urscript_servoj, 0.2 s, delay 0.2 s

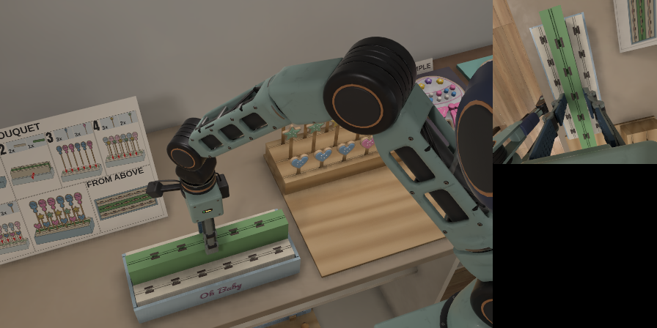R joints -39 40 5 95 -6 45 -43, 421 360 139, 1 0 -100, 100 1 1, 39. Torso joints 434. Base. Camera -210 452 1095, 62 -18 -76, -32 -95 -3
servoj([-0.6841, 0.7001, 0.0916, 1.6580, -0.1005, 0.7821, -0.7539])
rq_move(182)
set_torso([0.434])
set_base([0.000, 0.000, 0.0000])

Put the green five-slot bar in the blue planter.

servoj([-0.6851, 0.7164, 0.0905, 1.6595, -0.1034, 0.7641, -0.7515])
rq_move(199)
